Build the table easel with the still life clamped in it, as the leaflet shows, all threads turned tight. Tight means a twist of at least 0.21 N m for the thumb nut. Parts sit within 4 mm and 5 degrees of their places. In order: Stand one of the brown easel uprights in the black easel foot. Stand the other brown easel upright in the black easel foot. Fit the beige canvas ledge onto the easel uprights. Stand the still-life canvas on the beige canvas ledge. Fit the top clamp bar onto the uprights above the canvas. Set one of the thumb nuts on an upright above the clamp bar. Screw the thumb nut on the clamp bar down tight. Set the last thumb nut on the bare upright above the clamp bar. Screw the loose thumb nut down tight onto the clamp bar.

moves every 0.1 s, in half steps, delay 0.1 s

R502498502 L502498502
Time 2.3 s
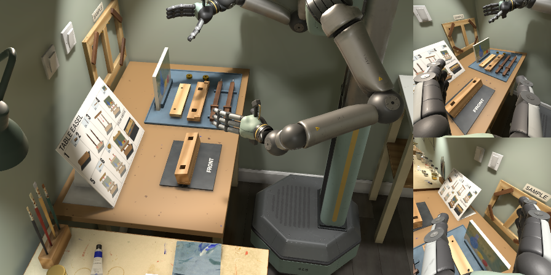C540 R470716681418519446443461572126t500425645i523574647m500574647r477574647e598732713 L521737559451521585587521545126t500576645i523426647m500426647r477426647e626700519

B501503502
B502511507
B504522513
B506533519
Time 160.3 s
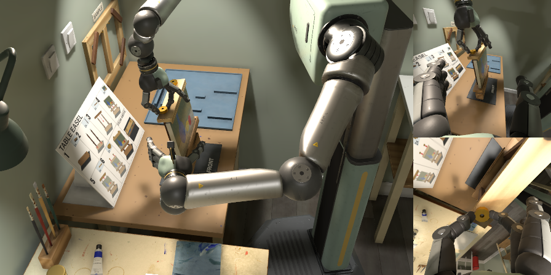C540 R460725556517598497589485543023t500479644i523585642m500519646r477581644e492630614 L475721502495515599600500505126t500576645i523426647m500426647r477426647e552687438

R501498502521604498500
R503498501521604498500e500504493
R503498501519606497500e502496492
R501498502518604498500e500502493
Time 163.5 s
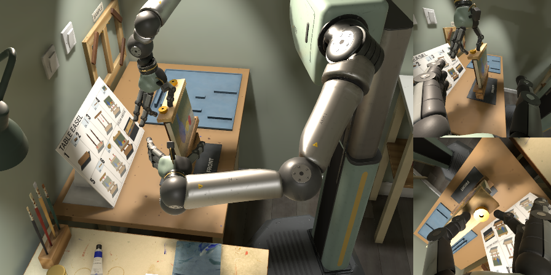C540 R460725556517598498430511429044t500468645i523595635m500530647r477593637e493627612 L475721502495515599600500505126t500576645i523426647m500426647r477426647e552687438

R502498503481394503500i500507494r500504496e511472483
R502498506481394503500i500505495r500507494e507484488
R502496503479394502500m500499500e502500492
R504498502479392502500i500502498e498508494
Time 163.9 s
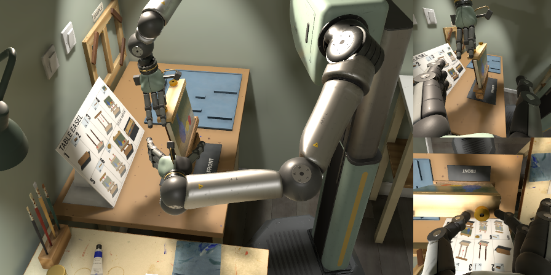C540 R460725556517599498503498400045t500468645i523601631m500531647r477597634e495622610 L475721502495515599600500505126t500576645i523426647m500426647r477426647e552687438

R502500503478392503500
R502500503478392503500r500503497e500502493
R504498502481392503500e500504493
R504498502481392503500r500503497e500506493
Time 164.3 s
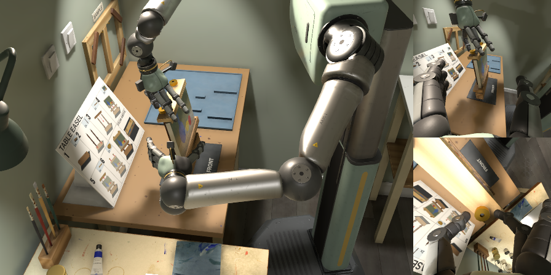C540 R460725556518598497574485434044t500469645i523603629m500530647r477600631e495621610 L475721502495515599600500505126t500576645i523426647m500426647r477426647e552687438

R504498502481392503500e501502490
R502498503479392504500e499504491
R502498503478394503500e498504494
R502498503479392502500e500504493
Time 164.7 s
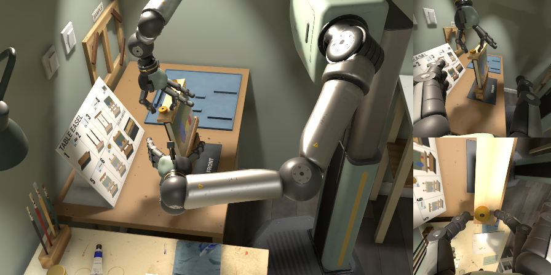C540 R460725556517599498598483511044t500469645i523603629m500530647r477600631e495621610 L475721502495515599600500505126t500576645i523426647m500426647r477426647e552687438

R502498503481392503500e499506491
R504498502479392504500e500504493
R504498502481394503500e500504493
R502498503481392503500e500504493
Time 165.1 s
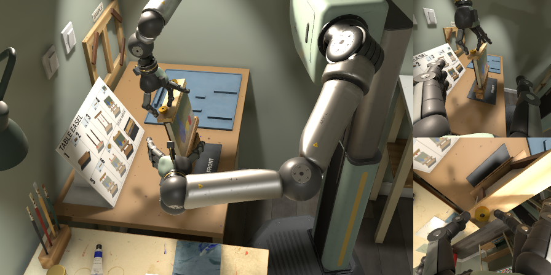C540 R460725556517598498559492580044t500469645i523603629m500530647r477600631e495621610 L475721502495515599600500505126t500576645i523426647m500426647r477426647e552687438

R502498503479394502500e498506494
R502498503479392502500e498508494
R502500503478392503500e500502493
R504500502481396503500e501500494
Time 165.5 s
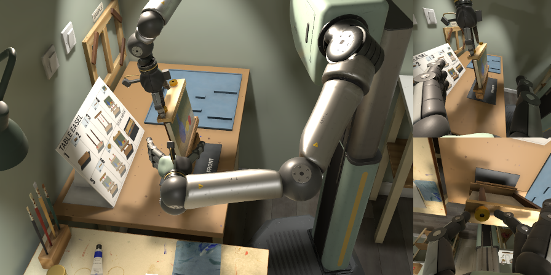C540 R460725556517598498483505598044t500469645i523603629m500530647r477600631e495621610 L475721502495515599600500505126t500576645i523426647m500426647r477426647e552687438

R504498502483414504500
R502498503488440501500
R502498503493468500500
R502498503498488501500
